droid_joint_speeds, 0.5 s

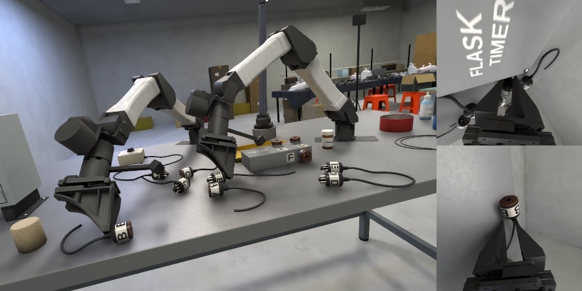R joints 5 62 54 13 73 70, 715 -152 21, 72 36 -60, 48 38 80, 22. L joints 49 40 80 35 118 -15, 447 -8 18, 60 3 -80, 67 53 52, 19. Camera 977 197 250, -89 -38 -26, -36 92 -12

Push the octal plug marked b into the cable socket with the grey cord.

[0.00, 0.07, -0.14, 0.03, 0.00, 0.00, 0.71, 0.00, 0.00, 0.00, 0.00, 0.00, 0.00, 0.75]
